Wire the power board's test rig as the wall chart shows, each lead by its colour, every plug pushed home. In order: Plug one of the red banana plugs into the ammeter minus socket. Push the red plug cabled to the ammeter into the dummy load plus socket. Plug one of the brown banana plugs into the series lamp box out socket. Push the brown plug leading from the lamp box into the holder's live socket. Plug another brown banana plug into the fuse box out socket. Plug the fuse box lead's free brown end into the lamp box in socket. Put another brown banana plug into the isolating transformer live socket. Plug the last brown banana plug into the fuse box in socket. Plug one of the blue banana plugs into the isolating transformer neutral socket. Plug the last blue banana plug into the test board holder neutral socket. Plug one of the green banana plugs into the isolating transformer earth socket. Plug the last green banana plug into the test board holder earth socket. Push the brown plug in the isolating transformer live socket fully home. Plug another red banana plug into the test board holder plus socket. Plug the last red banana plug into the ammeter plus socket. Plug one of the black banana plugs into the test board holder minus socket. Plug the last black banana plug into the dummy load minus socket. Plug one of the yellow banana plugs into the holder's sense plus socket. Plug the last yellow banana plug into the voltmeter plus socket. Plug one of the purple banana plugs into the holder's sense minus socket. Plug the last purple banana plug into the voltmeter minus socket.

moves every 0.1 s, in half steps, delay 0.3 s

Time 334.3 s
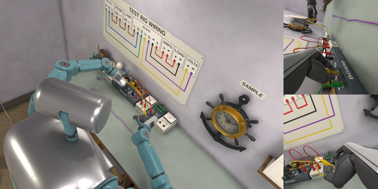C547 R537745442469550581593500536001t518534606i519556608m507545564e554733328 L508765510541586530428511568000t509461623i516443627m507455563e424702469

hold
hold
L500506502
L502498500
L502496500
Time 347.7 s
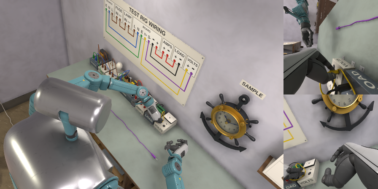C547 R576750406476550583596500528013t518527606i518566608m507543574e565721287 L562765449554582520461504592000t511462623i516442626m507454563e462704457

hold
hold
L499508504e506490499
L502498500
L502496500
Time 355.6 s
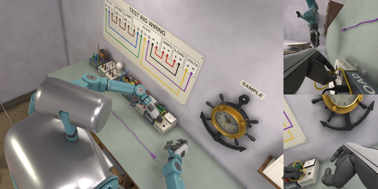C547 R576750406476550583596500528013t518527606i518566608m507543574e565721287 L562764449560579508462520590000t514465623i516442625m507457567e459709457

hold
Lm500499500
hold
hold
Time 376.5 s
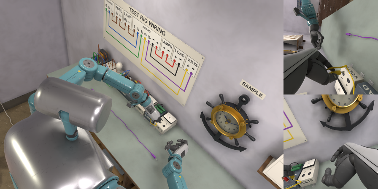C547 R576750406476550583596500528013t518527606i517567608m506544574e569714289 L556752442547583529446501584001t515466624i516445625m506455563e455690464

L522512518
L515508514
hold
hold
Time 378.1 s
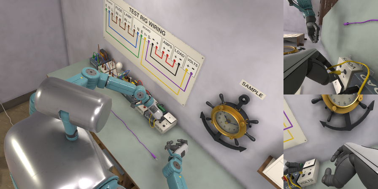C547 R576750406476550583596500528013t518527606i517567608m506544574e569714289 L563760449553580527447507584001t515466624i516445625m506455563e458702460

hold
hold
hold
L498504500500500498500t503484495i503516494
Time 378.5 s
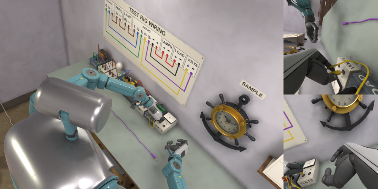C547 R576750406476550583596500528013t518527606i517567608m506544574e569714289 L563761449553580527447507584001t514466624i516445625m506455563e458703460

L498504500501500496500t504477491i504523489
Lt504476491
Lt504475490i504524488
L498506501m500500499
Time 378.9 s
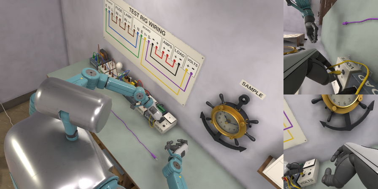C547 R576750406476550583596500528013t518527606i517567608m506544574e569714289 L563761448554580527447507584001t514466624i517446625m506455563e458703460

L498510501
L498516501
L497520503
L497520505
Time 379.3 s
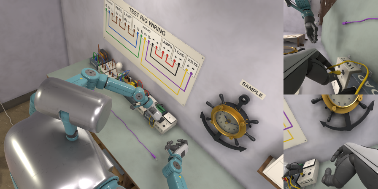C547 R576750406476550583596500528013t518527606i517567608m506544574e569714289 L563761448555579527447508584000t513465624i516446625m506455563e457703460

L495522505
L495526505
L494526507
L494524507
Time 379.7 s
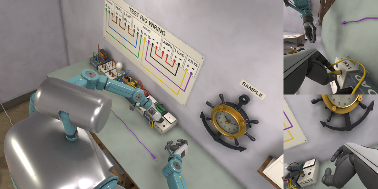C547 R576750406476550583596500528013t518527606i517567608m506544574e569714289 L563763449556579527447508584000t513465624i516446625m507455563e457705459

L494518509
hold
L496518507
L499518506
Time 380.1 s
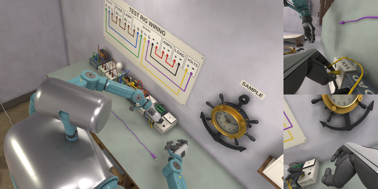C547 R576750406476550583596500528013t518527606i517567608m506544574e569714289 L563765449556578527447508585000t512464623i516445626m507455563e457707459

hold
L497518503
L496518501
L493518502
hold
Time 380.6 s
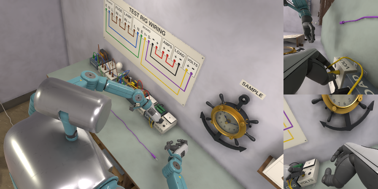C547 R576750406476550583596500528013t518527606i517567608m506544574e569714289 L563765449556578527447508584000t511464623i516444626m507455563e457707459

L491520504
L490520506
L492520508
hold
L494520507
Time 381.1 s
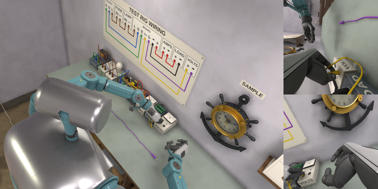C547 R576750406476550583596500528013t518527606i517567608m506544574e569714289 L562765449556578527447508584000t511463623i516444626m507455563e457707459

L495520505
L495520505
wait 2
L497512503
L500506502
L500500500
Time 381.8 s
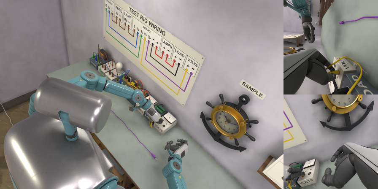C547 R576750406476550583596500528013t518527606i517567608m506544574e569714289 L562765449556578527447509584000t511463623i516444626m507455563e457707459

L502494500
L502494500
hold
L500496500
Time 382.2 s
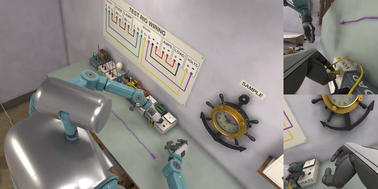C547 R576750407476550583596500528013t518527606i517567608m506544574e569714289 L562764449555579527447508584000t512463623i516444626m507455563e457707459

hold
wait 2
L500496500
L500494500
hold
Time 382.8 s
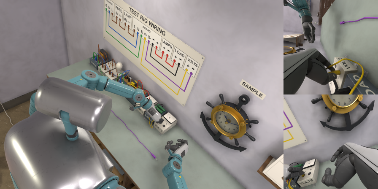C547 R576750407476550583596500528013t518527606i517567608m506544574e569714289 L563764449555579527447508584000t513464624i516444626m507455563e457706459

hold
R491508496496504499500t500502500i500498500 Li505525488
R482516491494510499500t500504499i501496499m500500499 Lt504485495i503517493m500500502
R467528484491518496500t500502500i500498500m500500501 L500496500t502499499i500500498m500502507
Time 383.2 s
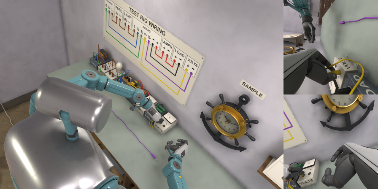C547 R576750407476550583596500528013t518527606i517567608m506544574e569714289 L563764449554579527447508584000t513464624i516444626m507455563e457706459

R458534479485524492500t500504498i501496498m500500499 Lt502509501i499489500m500501510
R452538476483524492500t500500501i500501500m500500501e487532521 Lt501511501i498487500m500501508
R456536479482518491500t500499501 L496502499t500510500i498488500m500500506
R466530486478508490500 L495500497t500505500i499495500m499500504
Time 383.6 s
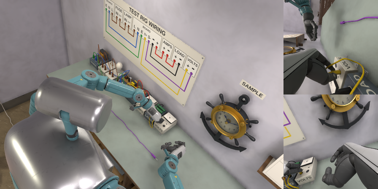C547 R573753405482553583598500521009t518530606i518564607m506544574e567717289 L563764449555579527447508584000t514465624i517444626m507456565e457706459

R478520490476496490500 L489490493t500501500i500499500m499500504
R487512495474488488500 L482476489t500499500e486468517
R490508498472482487500 L476464488i500501500m500499500e480456522
R492504498472480489500 L473454485m500500499e474450522
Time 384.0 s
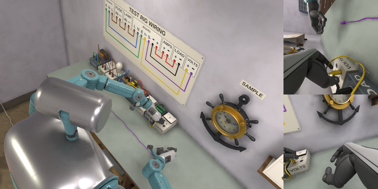C547 R564761400496565576599495509010t518530607i518565607m506544574e565723294 L562763449555579527447508584017t515476624i515431625m506457574e457705460

R492506498472480489500 L467450484m500500498
R492506498472480489500 L457450483
R490508500472480489500 L443458482
R490506500474480488500 L424468483500498502500
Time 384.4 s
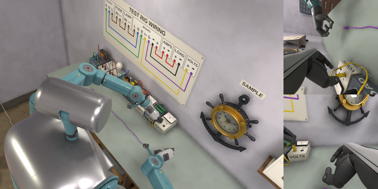C547 R562764399495579561597489521010t518529607i518565607m506544575e567720297 L558756446555579528447508584016t515475624i515431625m506456576e453697464

R490506500474480488500 L407478483
R492506500472482489500e511478530 L399484483500498502500
R492508500472482489500 L397488485500496502500
R490508500472480489500 L399494483501492504500
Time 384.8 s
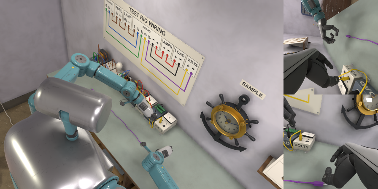C547 R560766398495590543592487538010t518529607i518565607m506544575e569717301 L546747443554579528446507584016t515475624i515432625m506457574e443687469

R488508497472480489500 L399504483502490509500
R490506500474482489500 L403510484502486511500
R492506500476484490500 L411514486502484511500
R494506501482488491500 L433512488502488509500
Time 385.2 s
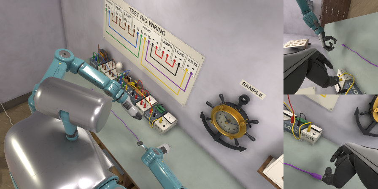C547 R558768397498597523584489553010t518529607i518565607m506544575e571713307 L524744439552580530443506582016t515475624i515432625m506457574e423686471

R496504501489490495500 L457510491501492506500
L478506497
R500500500498498500500
hold
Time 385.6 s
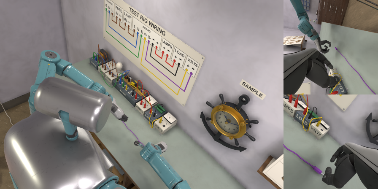C547 R556769396503600507577493564010t518529607i518565607m506544575e571711313 L505746437544582536435501576016t515475624i515432625m506457574e407689470

hold
hold
hold
L500502500
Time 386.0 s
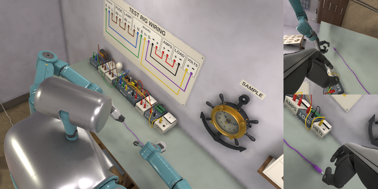C547 R556769396504600504575494566010t518529607i518565607m506544575e572711314 L502747436542583537434500575016t515475624i515432625m506457574e405689469

L500504500
hold
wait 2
R500516500
R498534500e495512505
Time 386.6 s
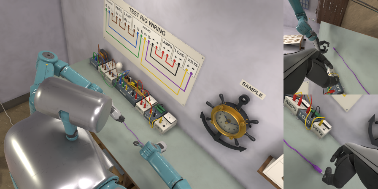C547 R556769396504600504575494566010t518529607i518565607m506544575e572711314 L502748436542583537434500575016t515475624i515432625m506457574e405690469

R496548499e492518506
R498552501e489522503
R500542500e489520502
R500528498e493514502
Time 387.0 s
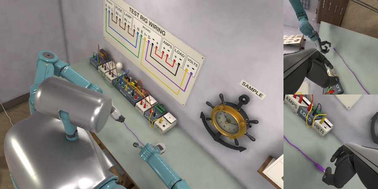C547 R556774396504600504575494566010t518529607i518565607m506544575e571712314 L502748436542583537434500575016t515475624i515432625m506457574e405690469

R500518500e496510501
R500514502e496506501
hold
R500506498500502500500
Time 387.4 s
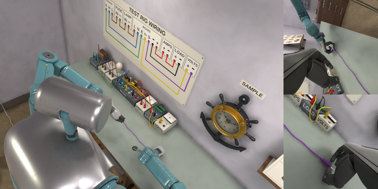C547 R556782396504600504575494566010t518529607i518565607m506544575e569716315 L502748436542583537434500575016t515475624i515432625m506457574e405690469

hold
hold
Rt501502501i500498501
Rt500504501i500496501
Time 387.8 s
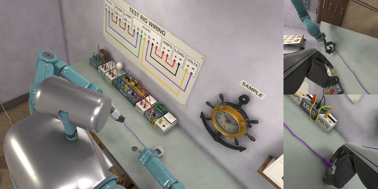C547 R556783396504600504575494566009t517530606i518565607m506544575e569716315 L502748436542583537434500575016t515475624i515432625m506457574e405690469

Ri500495500
Ri500495500
Ri500495500
Rt501502500i501495500
R502506500i500497500
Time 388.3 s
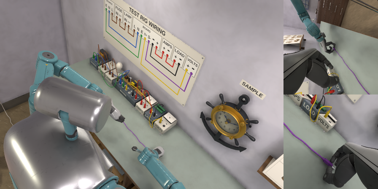C547 R556783396504600504575494566005t517532606i518561608m506544575e569716315 L502748436542583537434500575016t515475624i515432625m506457574e405690469

Rt500500499i500498499m500500499
Rt500502499i500498498m500500497
hold
Rt501503500i501496499m500500497
Rm500500497
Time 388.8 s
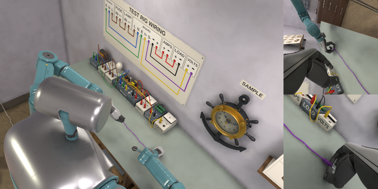C547 R556783396504600504575494566003t517533606i518558608m506543574e569716315 L502748436542583537434500575016t515475624i515432625m506457574e405690469

hold
Rm500500497
R500504500
R500502500t500502499m500500497
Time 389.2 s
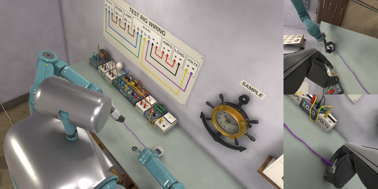C547 R556783396504600504575494566002t518534606i519557608m506544570e569717315 L502748436542583537434500575016t515475624i515432625m506457574e405690469

R500498500
R500492500m500500497
R500486500
R500480500t500503499i500496498m500501499
R500474502
